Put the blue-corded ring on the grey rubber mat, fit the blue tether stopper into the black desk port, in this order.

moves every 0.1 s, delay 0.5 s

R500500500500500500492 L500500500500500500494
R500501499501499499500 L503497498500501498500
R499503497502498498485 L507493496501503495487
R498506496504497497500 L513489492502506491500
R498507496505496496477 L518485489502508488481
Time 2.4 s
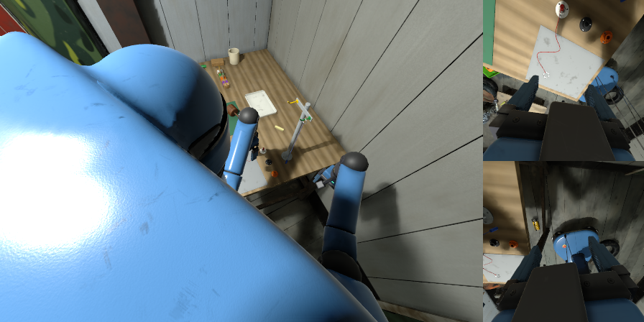C560 R588684322500600500558500418094e559632248 L505684371500600500558500418094e481648298

R499508494505496496500 L520483488502508486500
R498510493506495495492 L521482488503509485494
R498511493507495494500 L522482488503509484500
R498511494507494494493 L521482488502509484494
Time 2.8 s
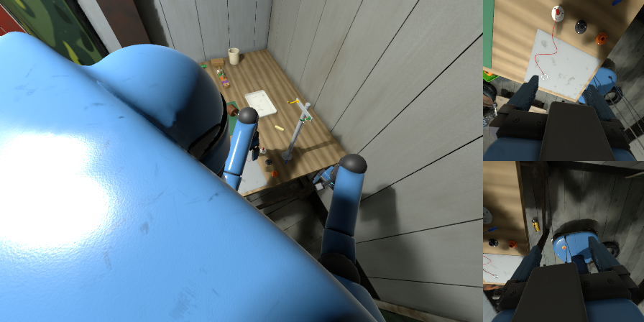C560 R588685322502600502559501420090e558633246 L507682370505600501555498417090e481648297

R498511494507494494500 L521482487502510485500
R498511493507494494492 L522481487503509485493
R498511493507494494500 L522481487502509485500
R498510493508495494492 L521481486502510485494
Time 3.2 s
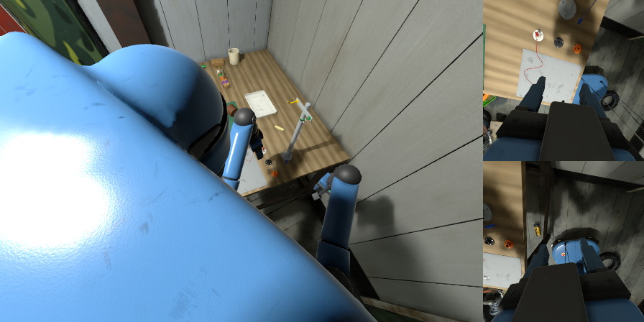C560 R587690319510599513566503425063e554639237 L518674364530595503540490409069e479649292

R497510493508495494500 L521481486502510484500
R497511493507494494494 L521481486501510485495
R497511493507494494500 L521482486501510485500
R498510494507494494500 L521482486502510485500
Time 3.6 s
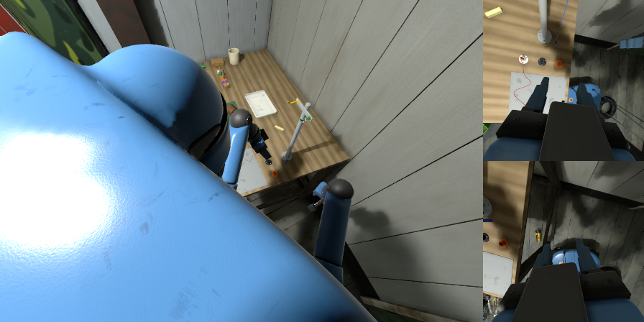C560 R586694316516596523572504431048e551643229 L526667359549587501526487404056e478649289

R498510494507494494500 L521482485501510485500
R497511493508494494500 L521482484501511485500
R497510493508494494500 L520482484501511485500
R497510493507494494500 L519482485501511485500
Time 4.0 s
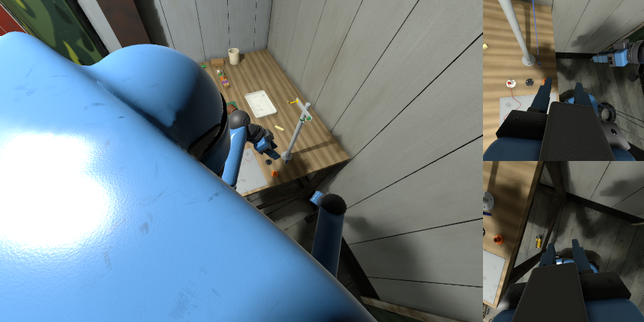C560 R585699313522591535578505438034e547647218 L536658353567574494508485401045e478649287

R497510493507495494500 L519482485501511486500
R497509494507495495500 L520482484501511486500
R497508495506495496500 L519483484500510486500
R498508495505496496500 L518483485500510486500
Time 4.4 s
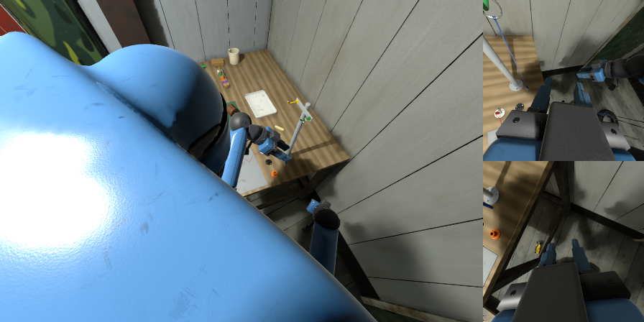C560 R584704311526584548584504446034e543649208 L545650346580557484488488401045e477649286

R499506495504497496500 L514486488501509489500
R499504496503497497500 L510490492501506492500
R499502498502498498500 L506494495500503495500
R499501499
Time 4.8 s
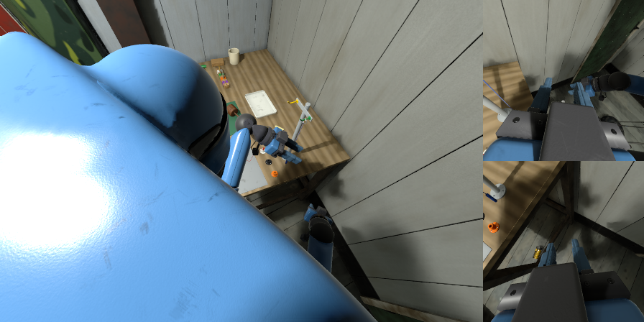C560 R583708308529576558589502454034e540649200 L554642339587540470470494405045e478649287

hold
hold
B500500501
B503497507
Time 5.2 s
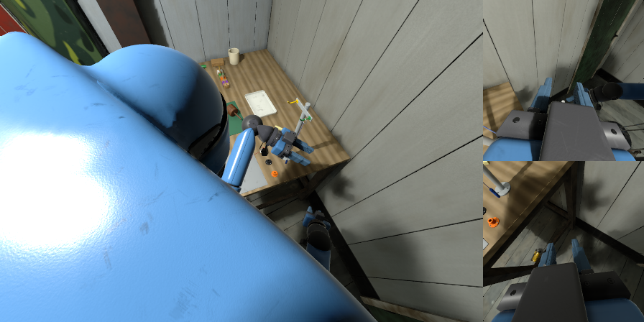C560 R582710306529571564591500458034e539649195 L560637334588526460459500409045e478649289

R500500500 B507493517
B512488528
B517484538
B521481548
B524478557
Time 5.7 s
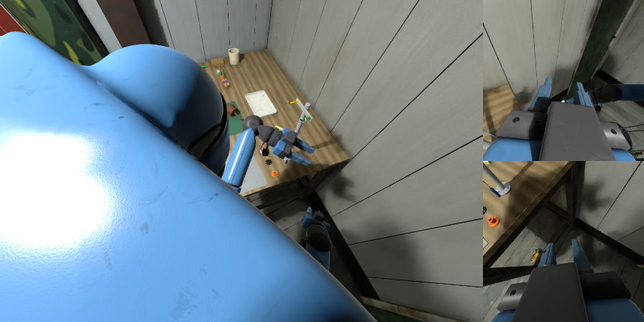C560 R582711306530571564591500458034e540649195 L560637334588526460459500409045e479649288

B528475564
B531473570
B532472574
B533471576
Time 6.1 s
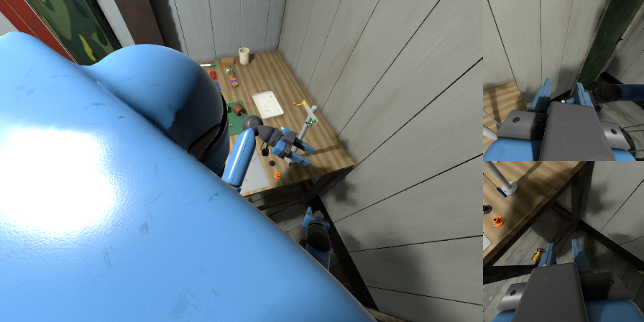C560 R582710306530571564591500458034e542649196 L560637334588526460459500409045e480649288

B533471576
B533471575
B531472572
B529474568
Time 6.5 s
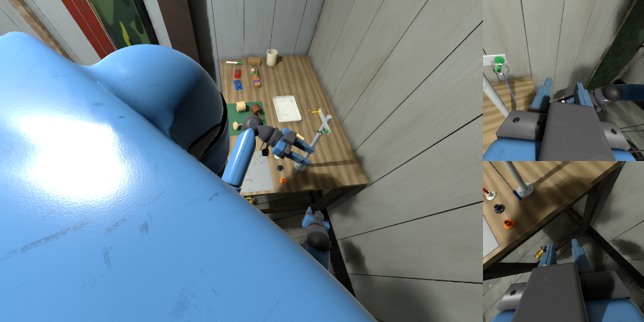C560 R582710306530571564591500458034e542649197 L560637334588526460459500409045e479649288

B526477561
B523479554
B519482545
B515486535
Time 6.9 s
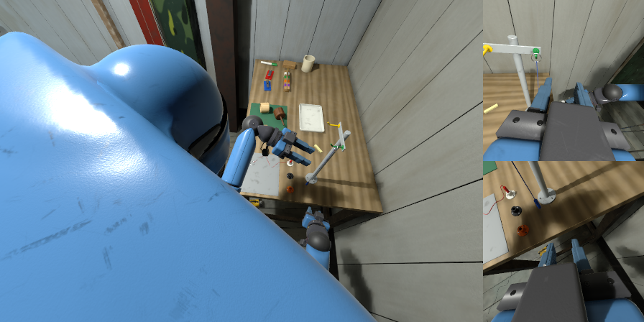C560 R582711306530571564591500458034e542649197 L560637334588526460459500409045e479649288

B510490524
B505495513
hold
hold
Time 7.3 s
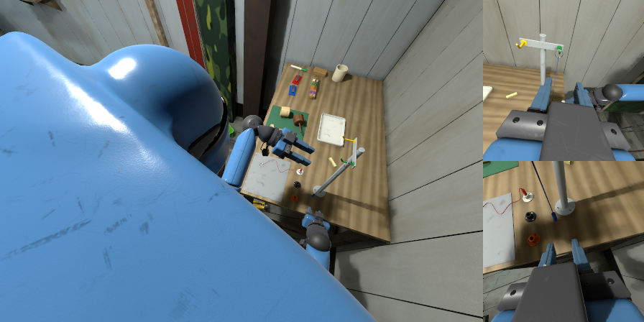C560 R582711306529571564591500458034e538649195 L560637334588526460459500409045e478649289

hold
hold
hold
hold
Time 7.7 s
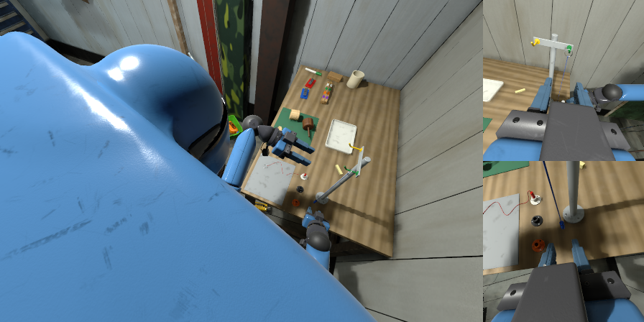C560 R581711306529571564591500458034e538649195 L559637334588526460459500409045e477649289

hold
hold
hold
R503502505 L508499496
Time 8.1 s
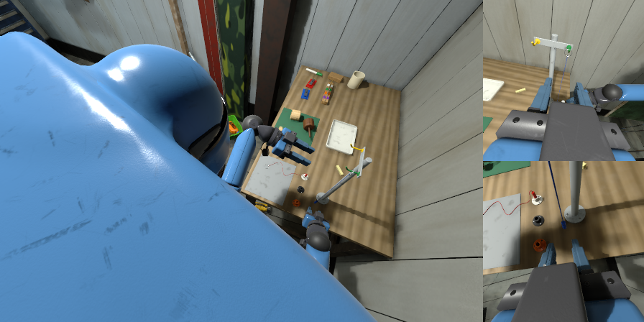C560 R582710306530571564591500458034e539649195 L560637334588526460459500409045e479649288

R508504511 L518499490
R510504513 L528499485
R510504514500501500500 L536498482500501500500
R510504515 L540497480
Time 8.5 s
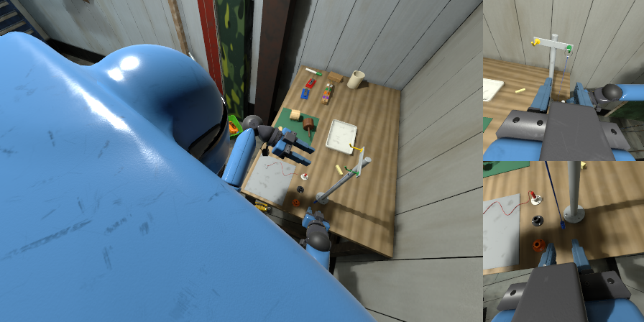C560 R582711306530571564591500458034e539649195 L560637334588526460459500409045e478649289

R510503516 L539498479
R509502515 L535498481
R507502513 L529498485
R505501511 L522499489
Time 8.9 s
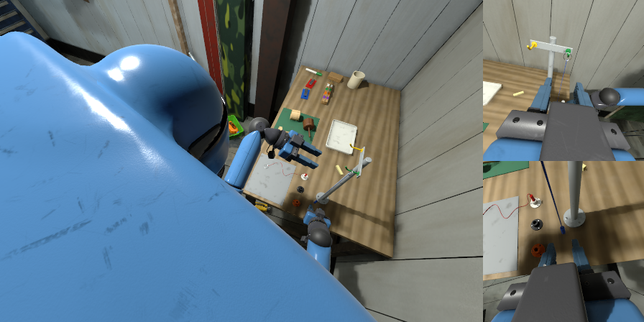C560 R585712311530571564591500458034e541649202 L569636329588526460458500409045e479649289

R504500510 L515500493
L508500496
R501500501
hold
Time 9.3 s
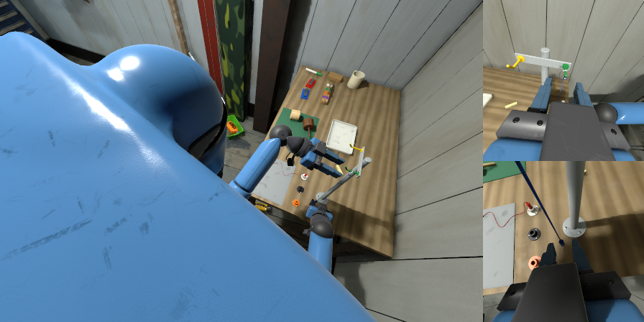C560 R589714317530571564591500458034e543649208 L584636321587526459458500409045e482649291

R500499500500500500466 L499499500500500500460
L499499500500500500460
L500500500500500500460
hold
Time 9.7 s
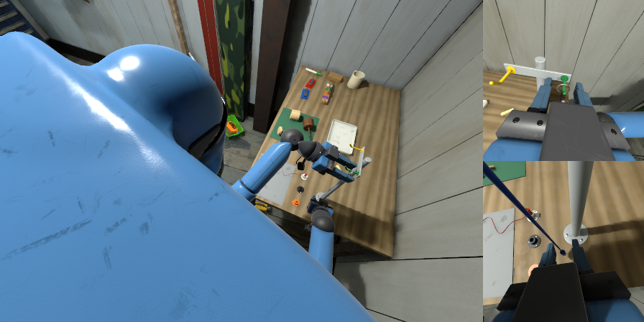C560 R591714321530571564591500458034e545648212 L592636318588526459458500409045e484649292

L500500500500500500467
hold
hold
hold
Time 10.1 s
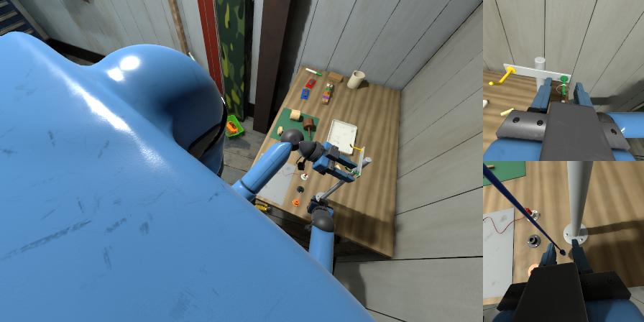C560 R591714321530571564591500458026e545648213 L591635318588526459458500409045e484649292

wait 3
R499490501 L494495503
R498479503 L488490505
R495476506 L485488506
R493478509 L483489508
R493484511 L476493512500500501500
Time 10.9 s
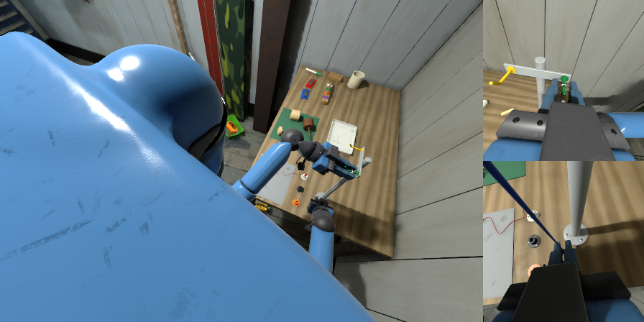C560 R591714321530571564591500458009e545648213 L591636318588526459458500409024e484649292

R493490512 L470498515500498502500
R493495512 L471512517501493506500
R494497510 L474526517502489510500
R495499508 L476532516502488512500
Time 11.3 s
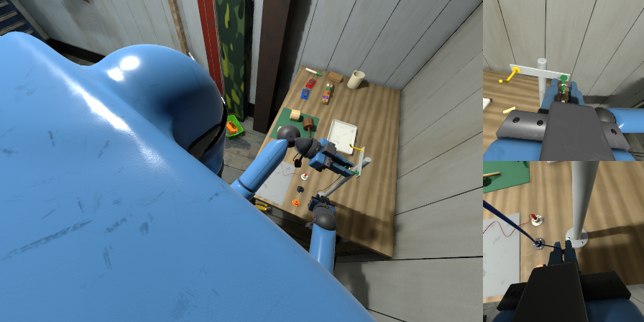C560 R589706323530571564591500458009e545648212 L586632320588526460458500409024e483649292

R494500507 L477533515502487513500
R495500508 L478533515502487513500
R495501508 L478533515502487513500
R495502507 L478533515502487513500
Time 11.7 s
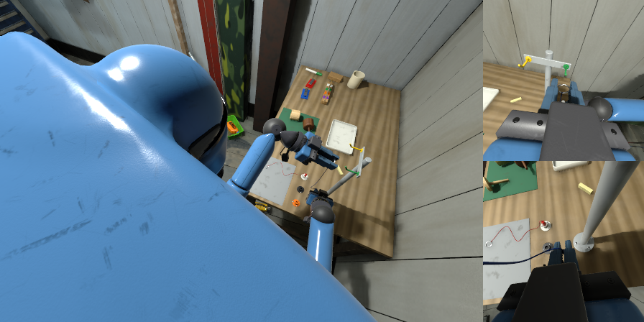C560 R587702327530571564591500458009e545648214 L575633326588530464463499407024e480649289

R495503507 L478532515501487513500
R496503507 L479531514500487513500
R496503507 L480531512499487513500
R496504506 L482529511498487513500
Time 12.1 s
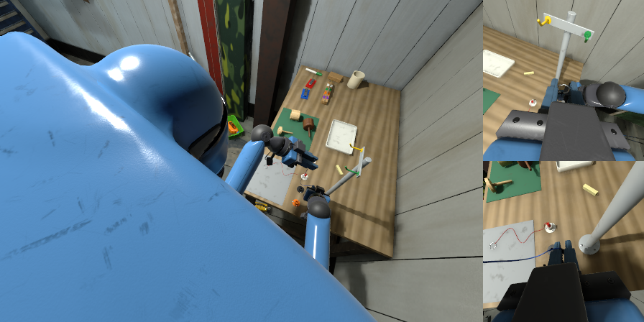C560 R584702331530571564591500458009e545647218 L565647333586547482482496402024e474649282

R496504506 L483529509497487513500
R496504506 L484528509497487513500
R496504506 L485527508496487513500
R496505505 L486526507495488513500
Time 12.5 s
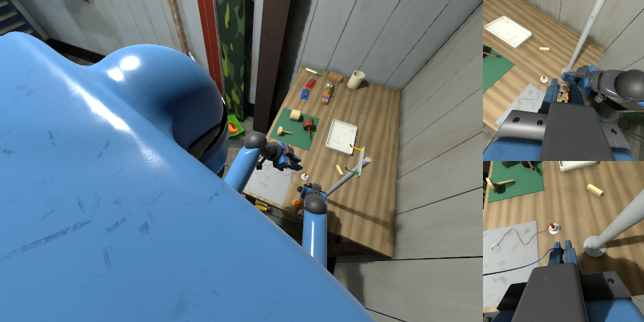C560 R582703335530571564591500458009e546646221 L554663340576566501505496400024e470648274

R497505505 L486525506495488512500
R497505505 L487524506495488512500
R497505504 L487524505495488512500
R498506503 L487523504494488512500
